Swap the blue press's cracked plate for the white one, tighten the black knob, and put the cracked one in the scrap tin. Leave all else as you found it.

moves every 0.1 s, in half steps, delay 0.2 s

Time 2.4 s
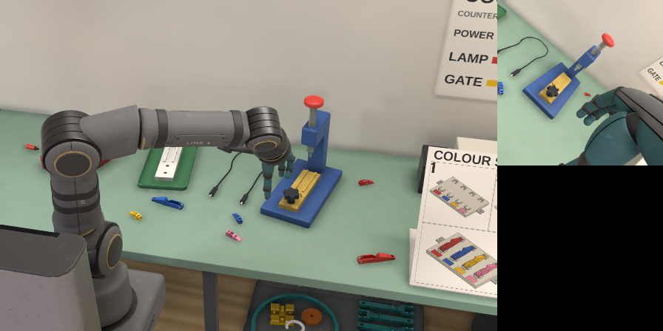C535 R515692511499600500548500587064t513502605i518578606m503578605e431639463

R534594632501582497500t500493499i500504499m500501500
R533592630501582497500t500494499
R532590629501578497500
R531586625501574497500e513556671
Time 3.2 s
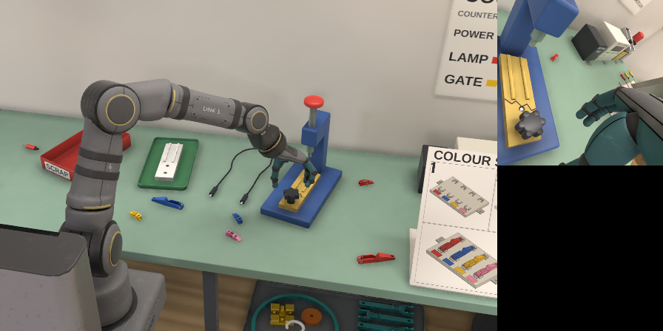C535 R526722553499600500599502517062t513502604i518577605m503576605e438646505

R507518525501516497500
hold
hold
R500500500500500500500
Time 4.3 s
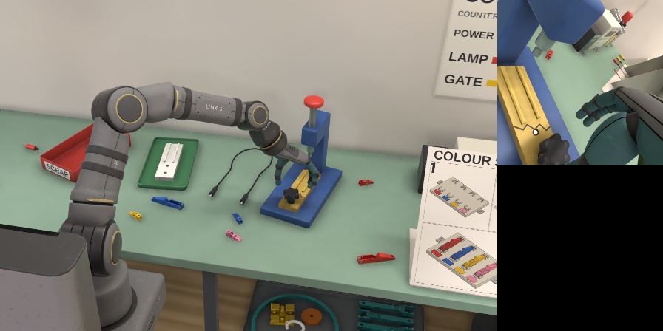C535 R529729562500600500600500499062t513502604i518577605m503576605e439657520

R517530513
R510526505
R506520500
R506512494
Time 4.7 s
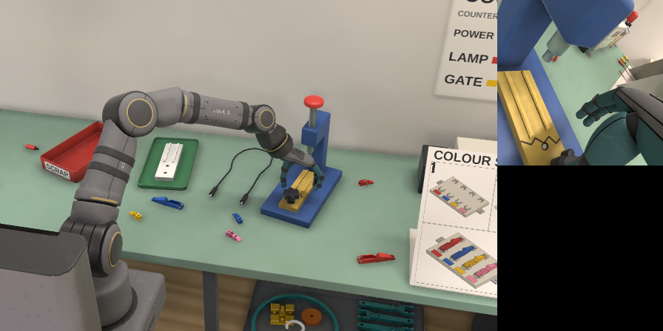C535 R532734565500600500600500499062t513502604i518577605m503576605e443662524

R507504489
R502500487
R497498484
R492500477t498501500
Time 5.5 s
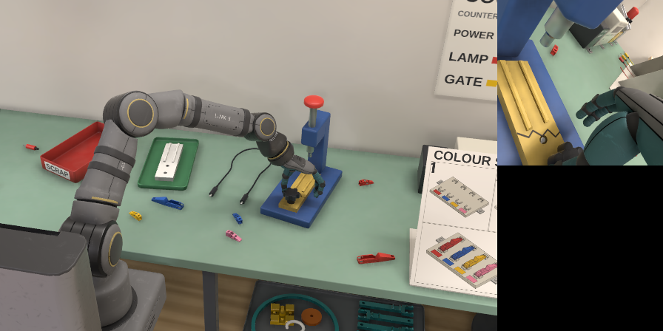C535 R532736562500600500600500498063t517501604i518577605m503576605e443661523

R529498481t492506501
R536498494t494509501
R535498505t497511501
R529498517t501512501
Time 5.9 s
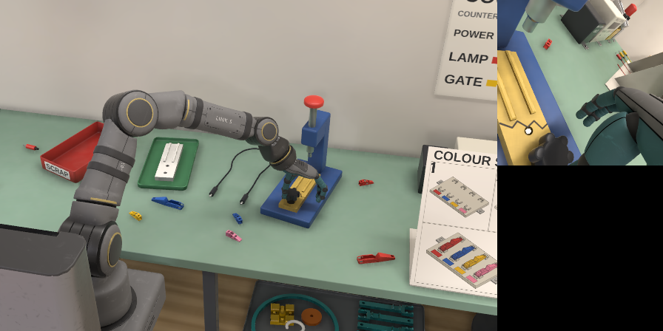C535 R534736557500600500600500499069t511495604i518577605m503576605e444660521

R521500529t505511501
R508500535t508508501
R495500535t509504501
R483500531t510500501
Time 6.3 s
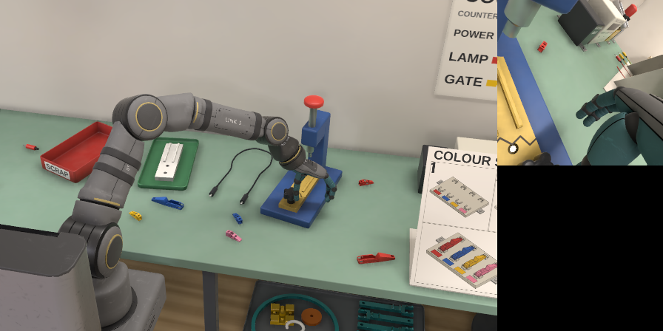C535 R540736559500600500600500499059t504505604i518577605m503576605e448662522

R474500524t510496501
R467502514t508491500
R465502502t505489500
R468502488t502487499
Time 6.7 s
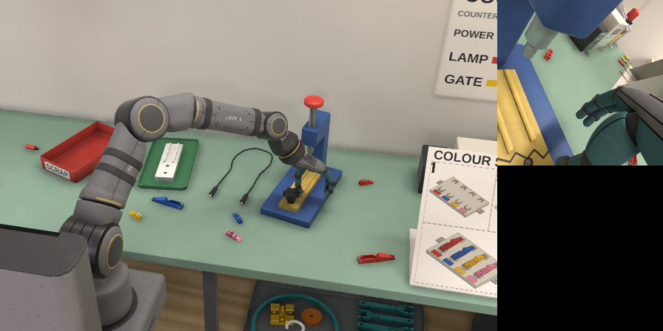C535 R539736563500600500600500499050t513514605i518577605m503576605e448664524

R476500479t498487499
R488500470t494488499
R499500466t493492499
R510500469t491495499
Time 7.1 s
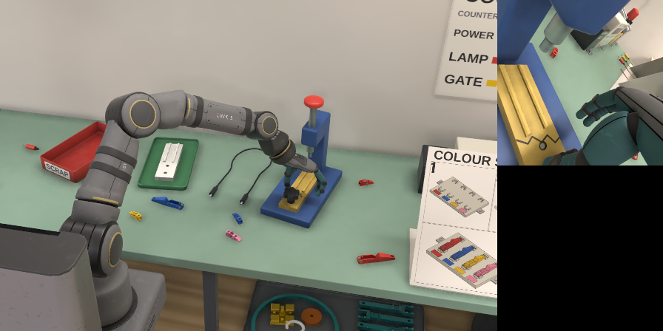C535 R533736563500600500600500499060t521504604i518577605m503576605e443662523

R520498474t491499500
R528498484t491503500
R534498494t492506501
R534498507t494508501
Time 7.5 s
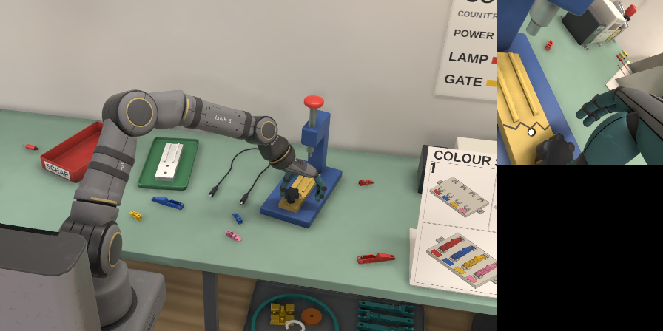C535 R534736558500600500600500499071t516494603i518577605m503576605e443660522

R530498519t499510501
R519500529t504511501
R508500535t509510502
R494500536t512507502
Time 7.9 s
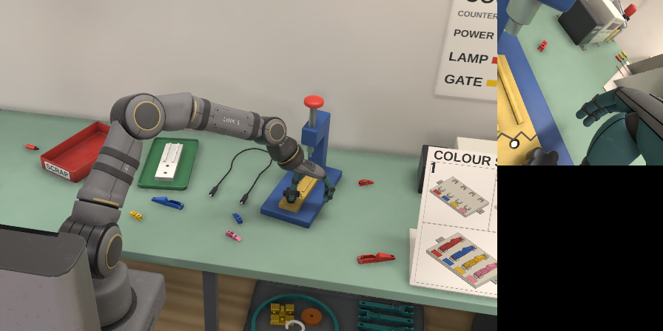C535 R539736558500600500600500499068t503496603i518577605m503576605e447662522

R482500534t513503502
R471502525t514498501
R465502516t512492500
R464502500t508488500
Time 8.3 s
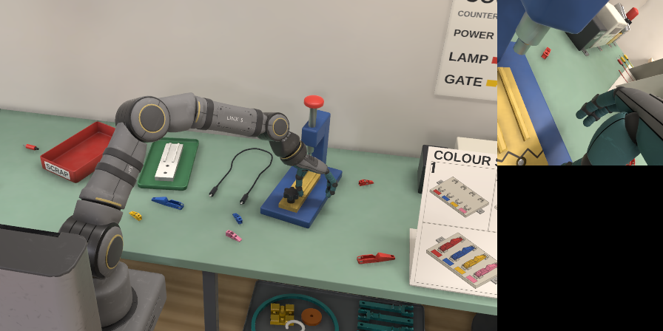C535 R540735562500600500600500499051t507513604i518577605m503576605e448664523

R470502487t503486500
R477500476t499487499
R486502471t496489499
R494500477t495492499
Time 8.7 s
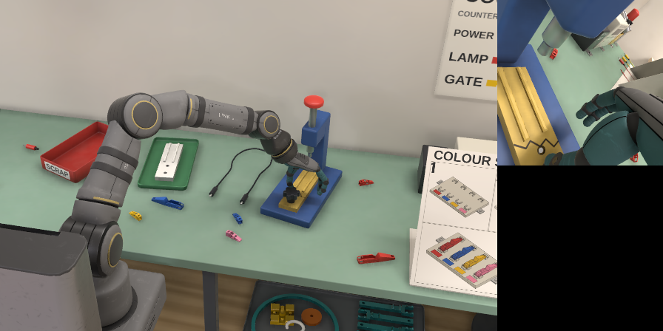C535 R534736564500600500600500499057t522507605i518577605m503576605e444662524

Rt494495499
Rt492499500
Rt491502500
Rt491504500
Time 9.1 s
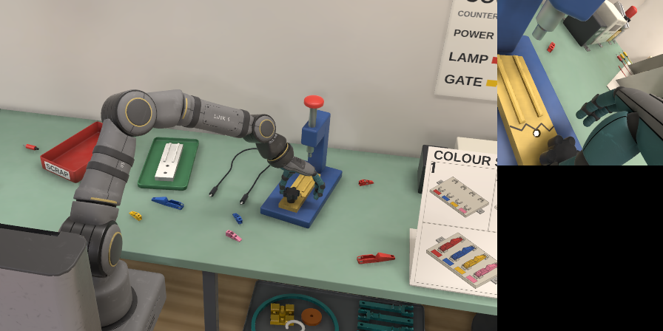C535 R532736560500600500600500499069t521495603i518577605m503576605e442660522

Rt491505500
Rt492506500
Rt494507500
Rt496507500
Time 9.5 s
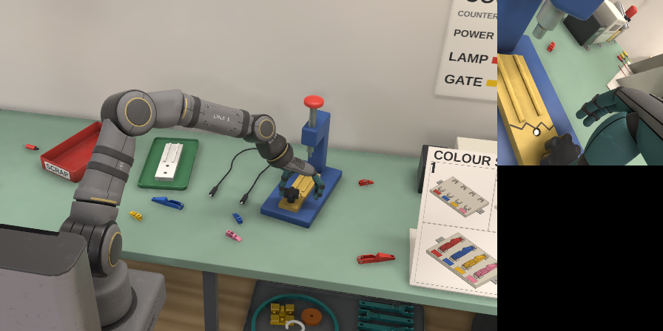C535 R532736560500600500600500499068t513496604i518577605m503576605e442660522

hold
Rt500506501
Rt501506501
R504498499t502507501
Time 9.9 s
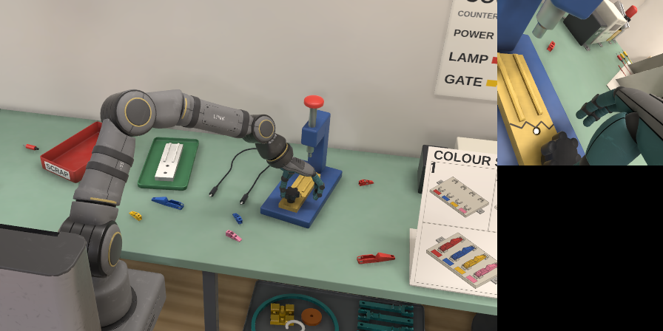C535 R532736560500600500600500499064t509500604i518577605m503576605e442660522

R505498496t502508501
R509498490t503508501
R518498485t503509501
R526498484
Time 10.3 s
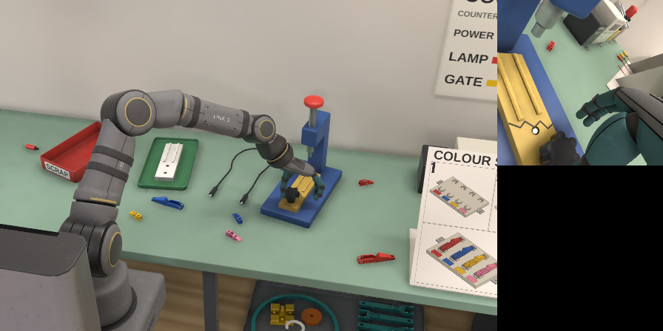C535 R532736559500600500600500499065t510499604i518577605m503576605e442660522

R533498493t502510501
R537498502t503511501
R533500516t504512501
R526500527t507511501
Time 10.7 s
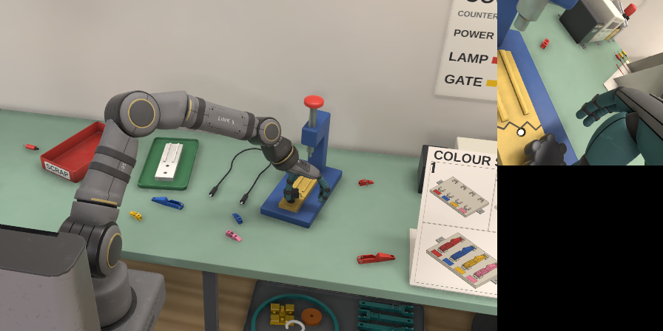C535 R536736557500600500600500499065t509499604i518577605m503576605e444659521

R514500535t509508501
R502500537t509503500
R488500534t508499500
R478500529t506496500
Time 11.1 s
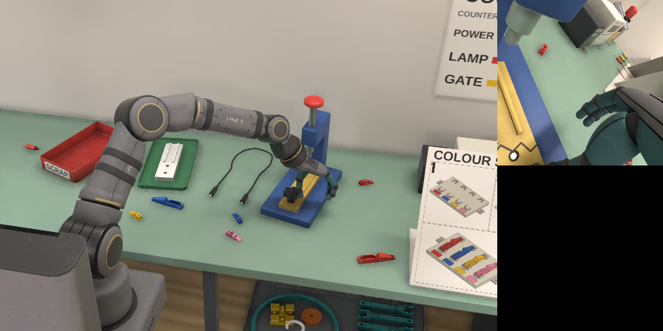C535 R540736560500600500600500499053t511511605i518577605m503576605e448663522

R471500519t504492500
R467500507t502490500
R468500494t500489500
R473500484t497488499
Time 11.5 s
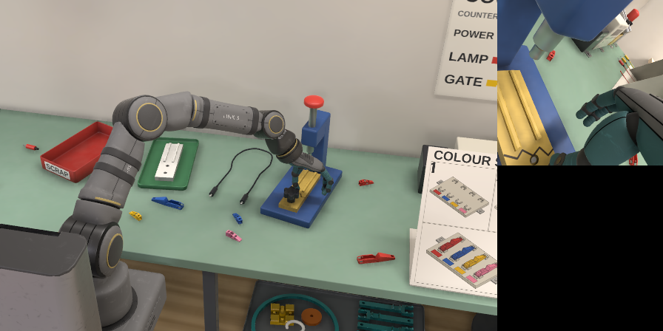C535 R537736564500600500600500499052t518512605i518577605m503576605e447664524

R482500472t494489499
R493500467t492491499
R505500466t491494499
R516498473t490498499
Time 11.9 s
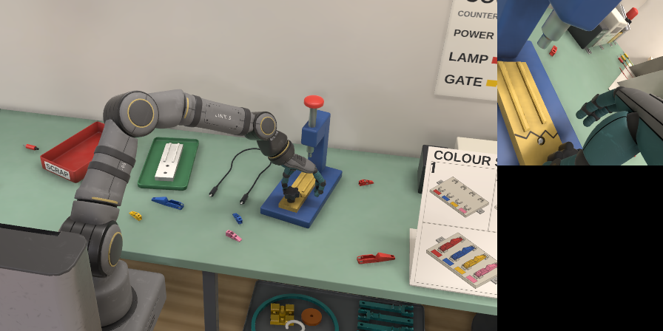C535 R533736562500600500600500499064t520500604i518577605m503576605e443661523

R527498480t491502500
R533498491t492505500
R534498501t495507500
R531500515t499508501
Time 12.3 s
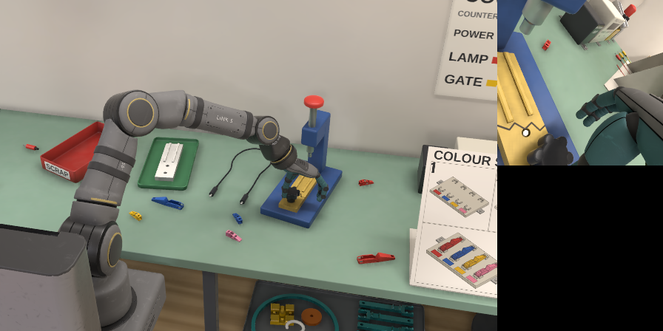C535 R535736557500600500600500499071t511494603i518577605m503576605e444659521

R522500526t503508501
R514500533t507507501
R501500538t510506502
R487500536t513503502
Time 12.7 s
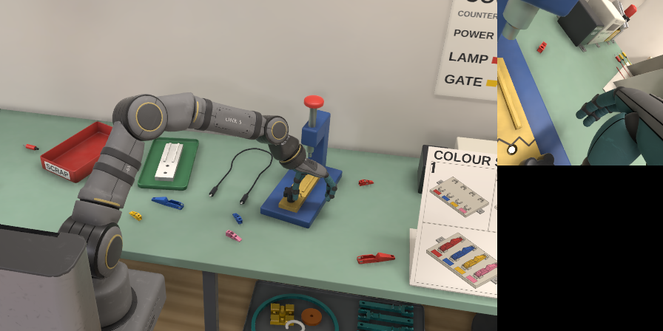C535 R540735558500600500600500499063t502501603i518577605m503576605e448662522

R475500530t514499501
R467502520t514494501
R462502507t511488500
R466502493t505487500
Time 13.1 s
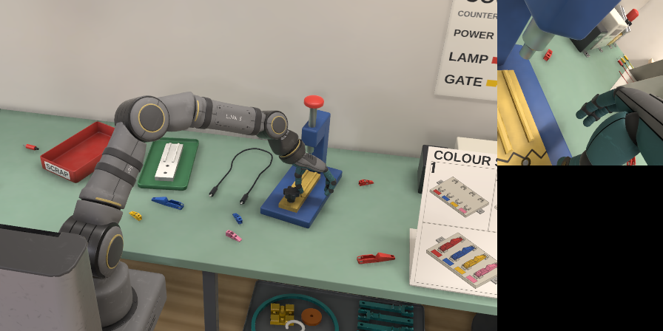C535 R539735563500600500600500499050t512514604i518577605m503576605e448664523

R474502481t500487499
R477502476t497489499
R471500483t496492499
R463500492t494495499
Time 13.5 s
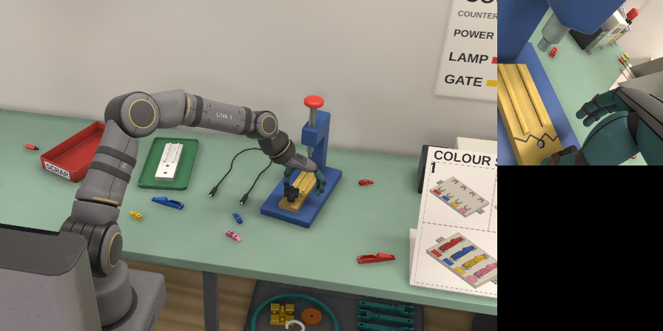C535 R533735563500600500600500499061t523503604i518577605m503576605e444661523

R468498499t493502500
R477500502t494505501
hold
hold
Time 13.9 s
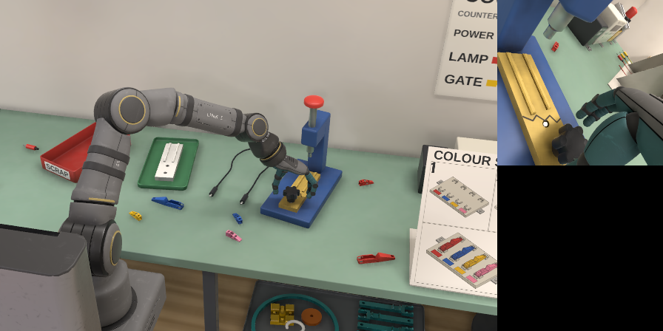C535 R528736561500600500600500499066t515498604i518577605m503576605e439658522

hold
R500500500500526500500i500499500m500499500
R500500500500552500500t500504500i500495500m500495500
R500498500500572500500
R500498500500572500500t500504500i500495500m500495500
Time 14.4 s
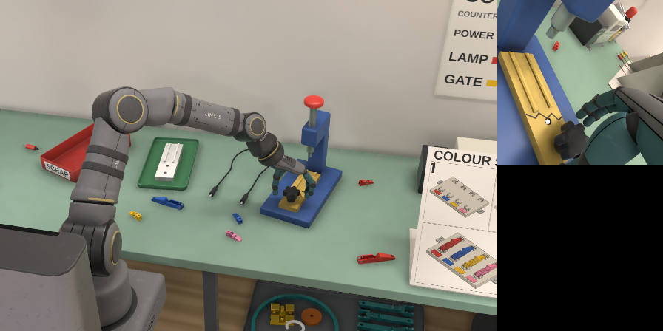C535 R527735561500600500600500496062t513502605i518576605m503576605e438658522

R500498500500552500500t500504500i500495500m500495500
Rt500504500i500495500m500495500
Rt500504500i500495500m500495500
Rt500504500i500495500m500495500
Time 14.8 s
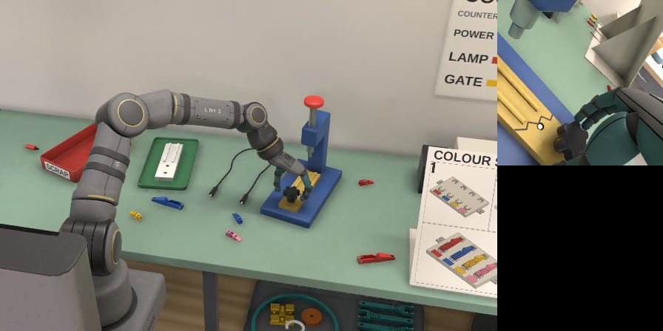C535 R527735561500600501591500458052t513506605i518570605m503570605e438667529

Rt500504500i500495500m500495500
Rt500504500i500495500m500495500
R500500500500494500500t500504500i500495500m500495500
R500500500500486500500t500505500i500499500m500500499
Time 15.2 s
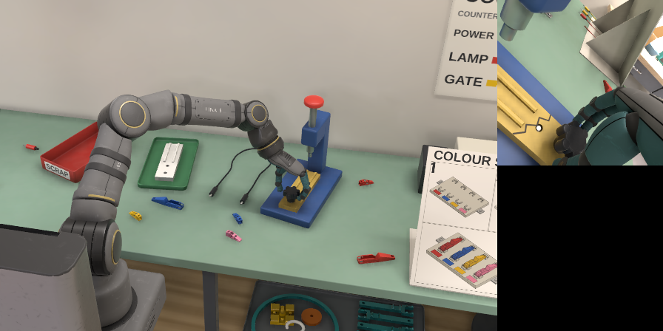C535 R527735561500600500589500455041t513511605i518564605m503564605e438668530

R499500503500474500500t500505500i500501500m500501500
R498500501500466500500t500505500m500501500
R500498500500460500500t500505500
R500498500500458500500t500505500
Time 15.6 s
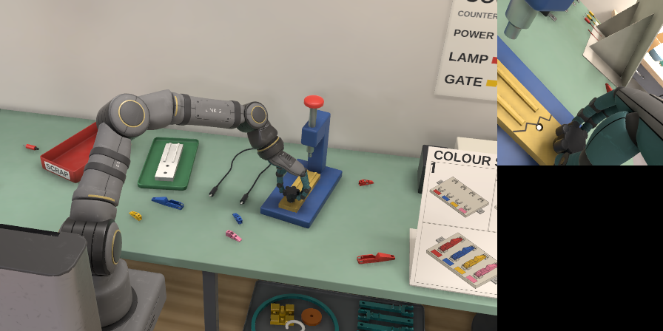C535 R527735561500600500592500461034t513516605i518562606m503562605e437667529

R502494499500456500500t500503499i500496499m500498499
R502488499500458500500t500509498i500492499m500495499
R500480500500458500500t501515496i500489498m500493498
R500474500500460500500t501516496i500490498
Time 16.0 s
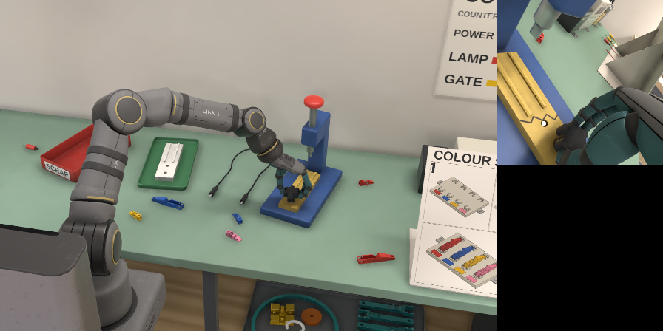C535 R527735561500600500599500484032t513519605i518563605m503563605e437661525

R500474500500466500500t502517496i499490498
R500480500500476500500m500494499
R502488499500486500500
Ri500489498
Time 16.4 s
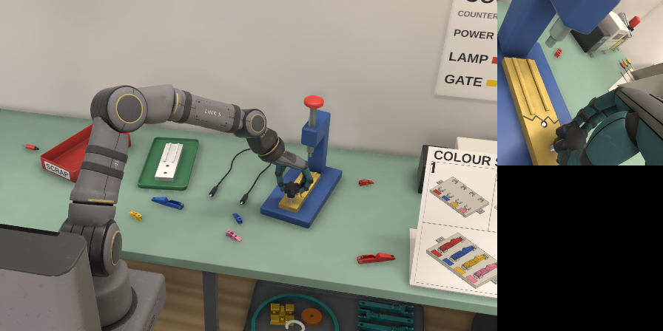C535 R527732561500600500600500508029t513520604i518561605m503562605e439655518

hold
hold
hold
R513500495
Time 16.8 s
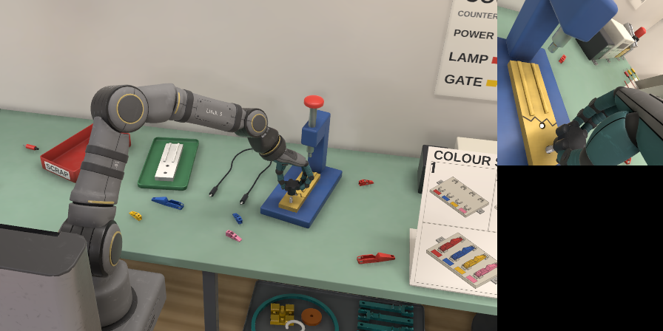C535 R527730561500600500599500514029t513520605i518561605m503562605e440653516

R530502489501502502500
R560506479501504502500
R585512470500506500500
R606520463500506500500
